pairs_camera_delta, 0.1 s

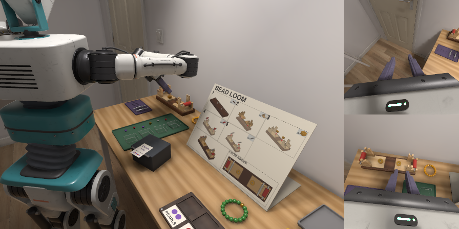R -26 -136 1190, 52 55 66, 53 39 -75, 26. L -635 -315 1196, 26 31 92, 94 14 -31, 46. Camera 586, -2 -88 -47

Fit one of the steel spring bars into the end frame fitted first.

R: position x=-53 y=+9 z=+9 rotation rx=+1.7 ry=+1.5 rz=-2.4 | L: position x=+0 y=+0 z=+0
